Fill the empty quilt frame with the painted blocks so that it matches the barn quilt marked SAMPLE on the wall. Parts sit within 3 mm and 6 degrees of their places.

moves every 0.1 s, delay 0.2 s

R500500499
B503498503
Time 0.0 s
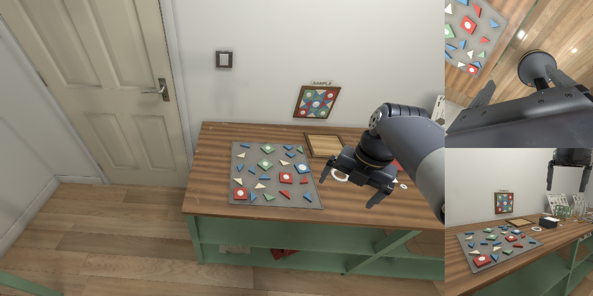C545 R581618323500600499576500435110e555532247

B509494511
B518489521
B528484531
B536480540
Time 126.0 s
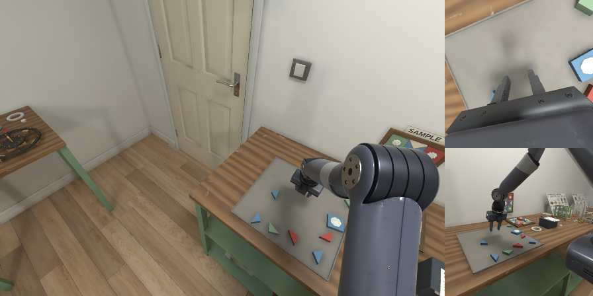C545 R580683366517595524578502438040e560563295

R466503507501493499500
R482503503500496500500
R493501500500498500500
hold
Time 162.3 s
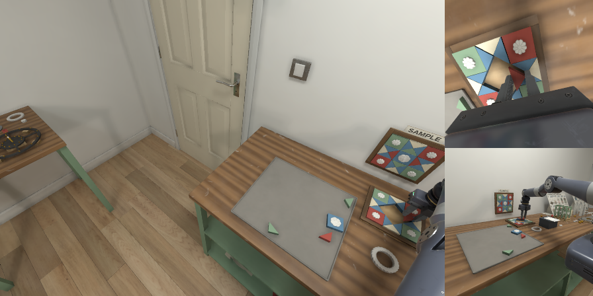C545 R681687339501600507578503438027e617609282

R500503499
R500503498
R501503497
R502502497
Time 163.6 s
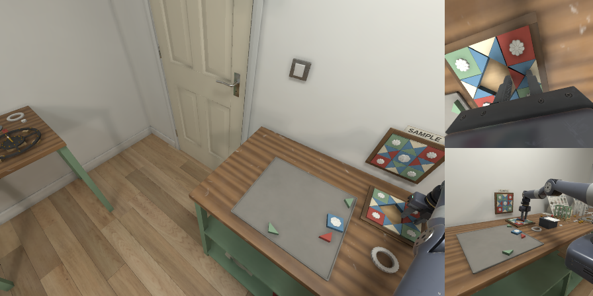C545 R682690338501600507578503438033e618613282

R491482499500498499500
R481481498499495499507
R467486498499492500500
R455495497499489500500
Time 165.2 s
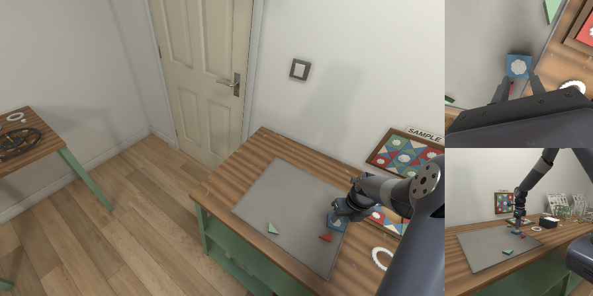C545 R606683333501600503600499500040e581559284

R438500495499485501500
R437500494499485501500
R440499495499485501500
R439499495499484501500
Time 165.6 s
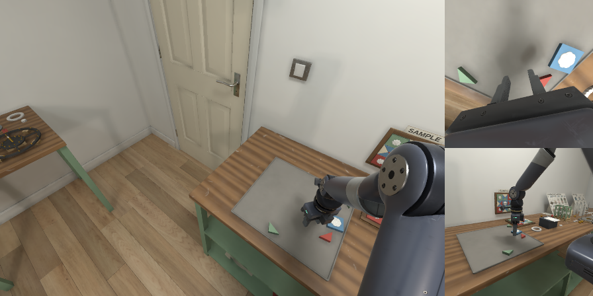C545 R579683331501600502597499523040e567554285

R443501495500486501500
R449503495500488500500
R464503496499491500500
R481503498499495501500
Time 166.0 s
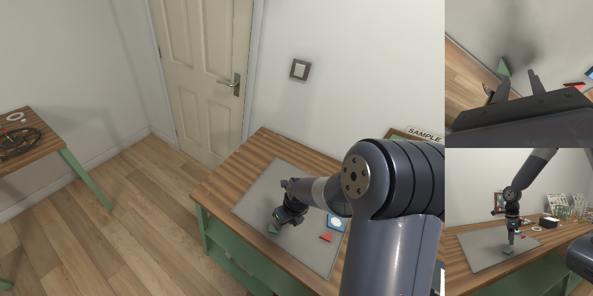C545 R553683329501600501590499544040e552551285

R493502499500498501500
hold
hold
hold
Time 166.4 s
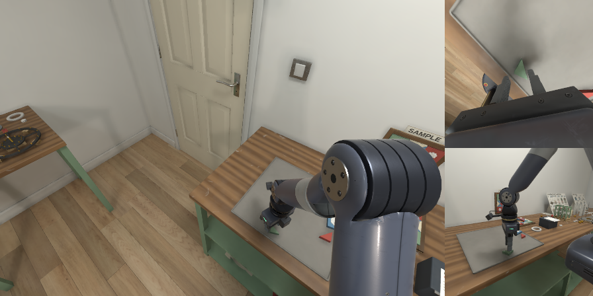C545 R545684329501600500586500550040e546552286

hold
hold
R501500500
R502500500
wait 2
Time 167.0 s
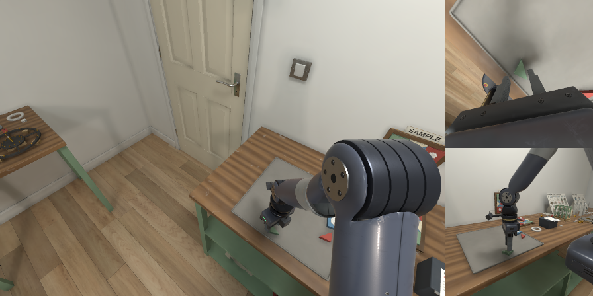C545 R546685329500600500586500550040e546552286

R500504499
R501509499
R501513499500500501500
R501513499
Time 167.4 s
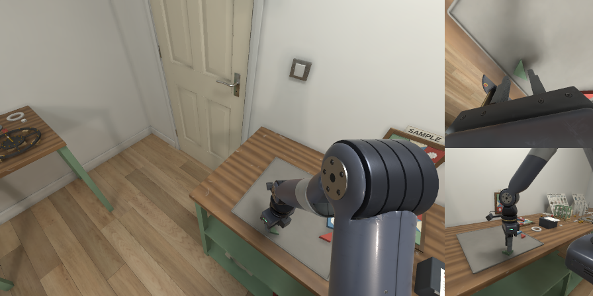C545 R546686329500600500586500550040e546553287

R501510499
R501505499
R500502499
R500500499500500500483
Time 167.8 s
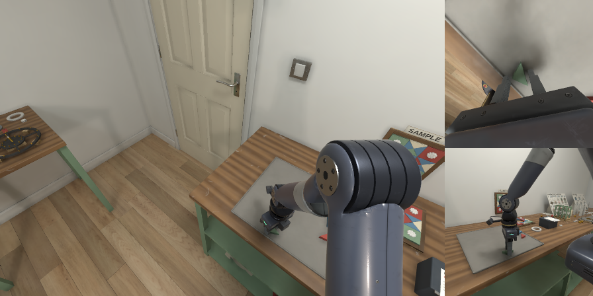C545 R546691329499600500586501550040e547556290

hold
hold
hold
hold
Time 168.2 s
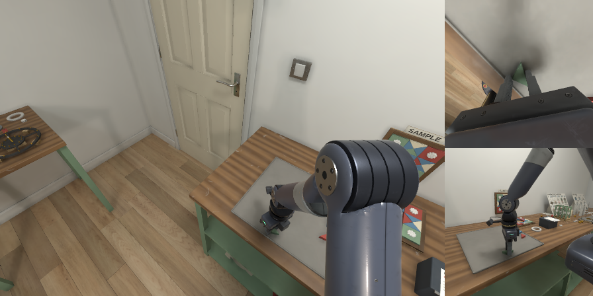C545 R546691329499600500586501550028e547557291

hold
R500499499500500500495
R500494499
R501488499
R505481499
R511478499500499500500
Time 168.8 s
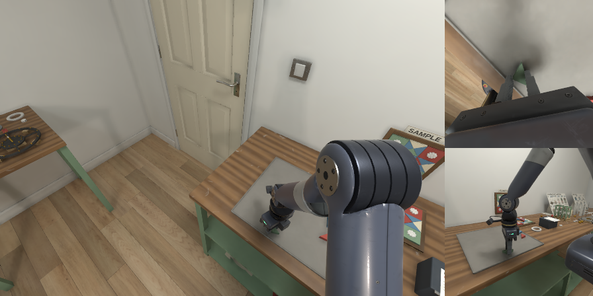C545 R546690329500600500586501550027e547556290

R526484501500498500500
R542493502500497500500
R554498503500495500500
R560499503500494499500
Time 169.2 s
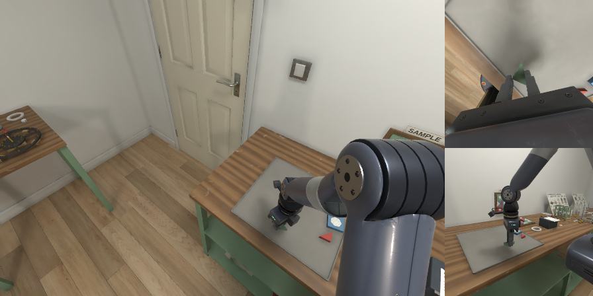C545 R554682329499600500585501552027e550551285

R563499503500495499500
R563499504500495499500
R563499504500495499500
R563500503501494499500
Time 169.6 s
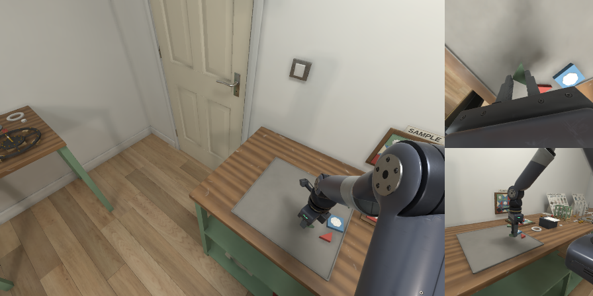C545 R580682331499600500581501559027e564553285

R563500503501494499500
R563499504500495499500
R562499503500495499500
R563499503500494499500
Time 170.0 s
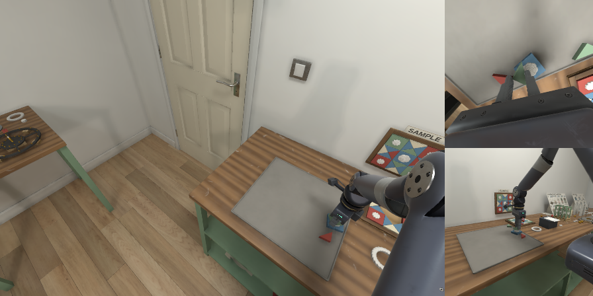C545 R607682333499600500576501566027e579558284

R562499503500495499500
R561499504500495499500
R562499504500494500500
R560499503500495500500
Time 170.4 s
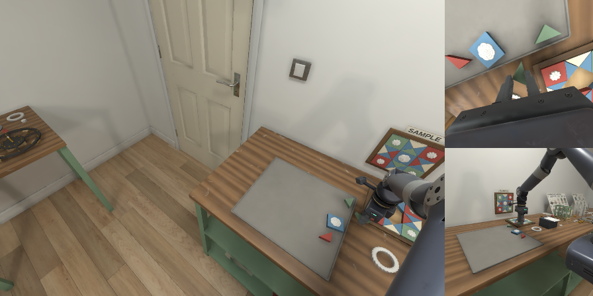C545 R634682335500600500570500571027e592567284

R556502503501496499500
R549505502501496499500
R533506502500497499500
R517505501500498499500
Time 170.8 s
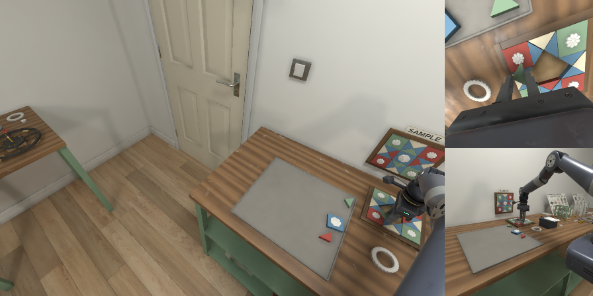C545 R660683336499600500564500577027e605582284

R506502500
hold
hold
hold
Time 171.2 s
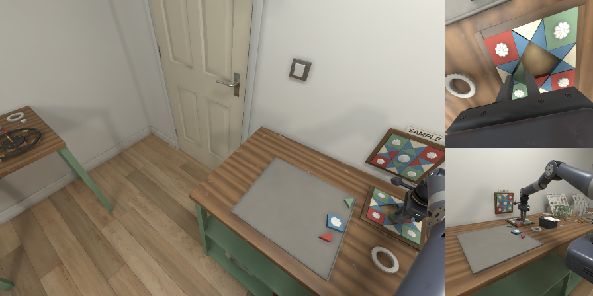C545 R667685337500600500562500578027e610591284

hold
hold
R498499500
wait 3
R500500499
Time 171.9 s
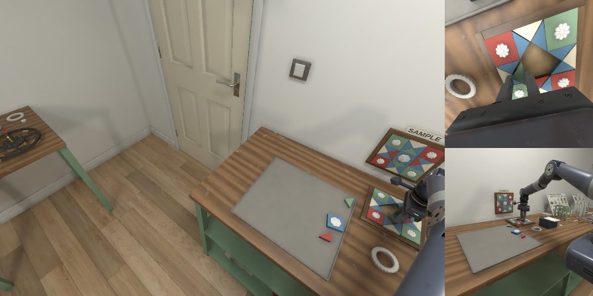C545 R666685337500600500562500578027e610591284

R499502499499500501500
R499504499
R499505499499500500500
R499505499
R499505499
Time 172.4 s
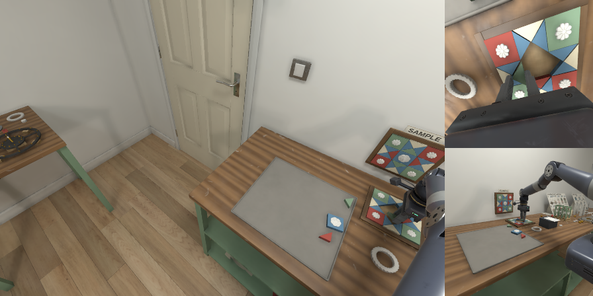C545 R666686337499600499562501578027e610593284

R500505499
R500504499
R499504499
R499503497
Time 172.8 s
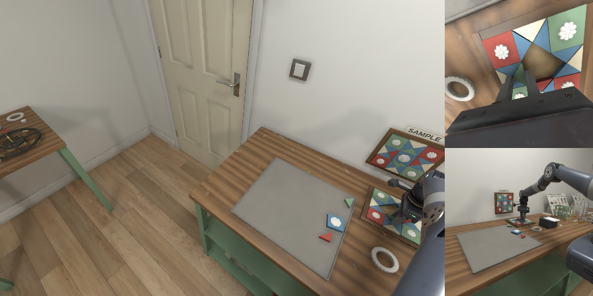C545 R666689337500600498562502578027e610594285

R499502496
R499500497
R499500499500500500510
R499500499500500500506
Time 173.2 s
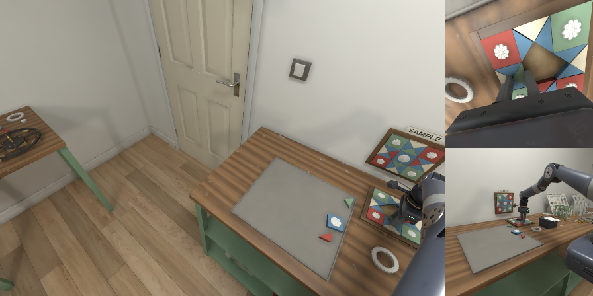C545 R666691336500600498562502578027e611594285

hold
hold
hold
hold
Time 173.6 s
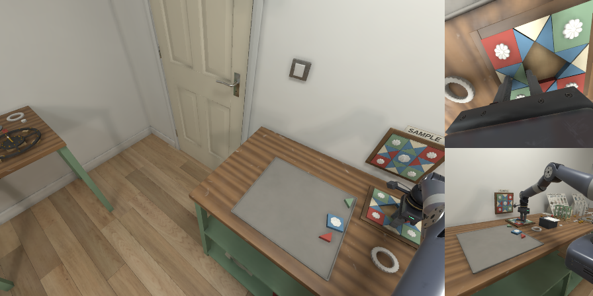C545 R666691336500600498562501578033e611594285

R500495499
R498489499
R491482497500497500500
R481479495500493500507
R465485492500486501500
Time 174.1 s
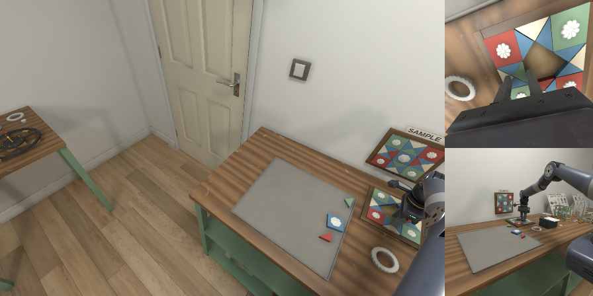C545 R665688336499600498562502579033e610592284

R450493489500480501500
R442498486500477501500
R441499486501477501500
R439500486501477501500
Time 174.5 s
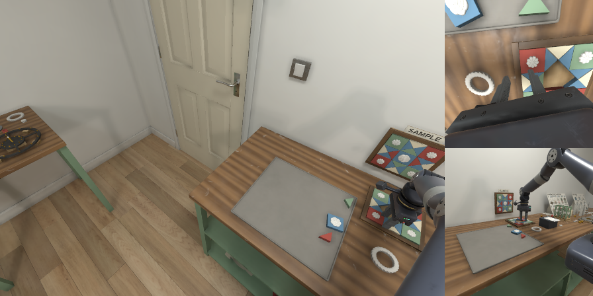C545 R648683332499600498542502591040e603577283

R439500485500477501500
R439499485500476501500
R441500486501477501500
R444501487501478501500
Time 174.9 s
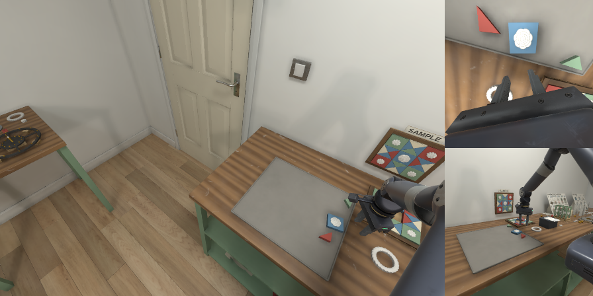C545 R622683326499600499508501600040e590562281

R452503488500481501500
R469504492500488501500
R484503495500494501500
R494501497500497501500
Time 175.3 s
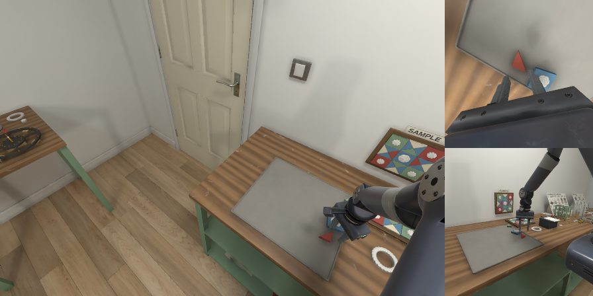C545 R600684321498600499477500597040e579555280

hold
R500500499
hold
hold
hold
